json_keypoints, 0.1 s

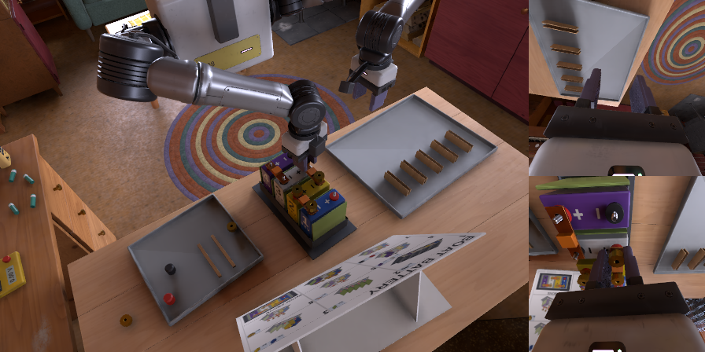R 497 -3 149, 0 0 -100, -23 97 0, 22. L 457 206 208, 0 0 -100, -100 -9 0, 47. Base. Camera 954 -295 799, -57 23 -79, 48 87 -10
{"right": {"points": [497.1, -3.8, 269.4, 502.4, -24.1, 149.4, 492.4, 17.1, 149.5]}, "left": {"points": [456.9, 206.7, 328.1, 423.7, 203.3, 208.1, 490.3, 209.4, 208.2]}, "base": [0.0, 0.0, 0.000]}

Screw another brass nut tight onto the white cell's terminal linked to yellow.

{"right": {"points": [497.0, -3.6, 269.5, 494.9, -13.3, 149.5, 499.8, 6.5, 149.5]}, "left": {"points": [457.0, 206.4, 328.0, 423.8, 203.0, 208.0, 490.4, 209.2, 208.1]}, "base": [0.1, 0.0, 0.000]}
